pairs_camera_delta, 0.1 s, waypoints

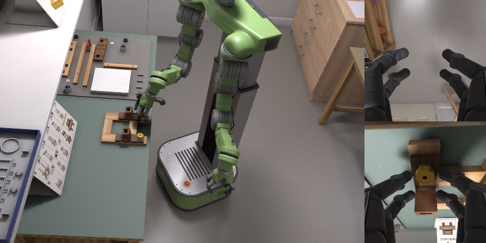R -219 -44 2021, -43 59 68, -1 76 -65, 39, tips 18 -27 147, 18 29 147, -18 25 147, -18 -26 147. L 165 301 1802, -9 65 76, 100 8 5, 50, tips 18 33 146, 18 -33 147, -18 -33 147, -18 33 147. Base. Camera 1579, 10 -65 -76

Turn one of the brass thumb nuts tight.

R: position x=+1 y=-7 z=-9 rotation rx=+0.4 ry=-0.4 rz=-0.1 grip=-3 thumb thumb_x=+0 thumb_y=+1 thumb_z=+0 index index_x=+0 index_y=-2 index_z=+0 middle middle_x=+0 middle_y=+0 middle_z=+0 ring ring_x=+0 ring_y=-1 ring_z=+0 | L: position x=+0 y=+0 z=+0 rotation rx=+0.0 ry=+0.2 rz=+0.3 grip=+1 thumb thumb_x=+0 thumb_y=+1 thumb_z=+0 index index_x=+0 index_y=-1 index_z=+0 middle middle_x=+0 middle_y=-1 middle_z=+0 ring ring_x=+0 ring_y=+0 ring_z=+0 | base forward=+0 left=+0 turn_left=+0.0
